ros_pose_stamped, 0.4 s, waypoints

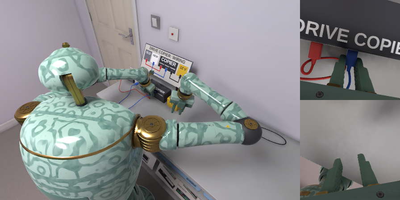R 373 -310 139, 2 22 -98, 1 -98 -22, 30. L 593 -125 48, 27 -19 -94, -57 -82 0, 17. Base. Camera -221 -322 779, 71 18 -68, 20 -98 -5
right_pose: {position: {x: 0.3733, y: -0.3102, z: 0.1394}, orientation: {x: -0.994, y: -0.003, z: -0.008, w: 0.109}}
right_gripper: {position: 0.0298}
left_pose: {position: {x: 0.5931, y: -0.1251, z: 0.0481}, orientation: {x: 0.941, y: -0.293, z: 0.160, w: 0.050}}
left_gripper: {position: 0.0168}
base: {forward: 0.0000, left: 0.0000, turn_left: 0.000}

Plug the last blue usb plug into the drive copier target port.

right_pose: {position: {x: 0.3747, y: -0.3112, z: 0.1385}, orientation: {x: -0.994, y: -0.003, z: -0.007, w: 0.110}}
left_pose: {position: {x: 0.5913, y: -0.1247, z: 0.0474}, orientation: {x: 0.940, y: -0.294, z: 0.164, w: 0.052}}
left_gripper: {position: 0.0000}
base: {forward: 0.0001, left: 0.0000, turn_left: 0.000}
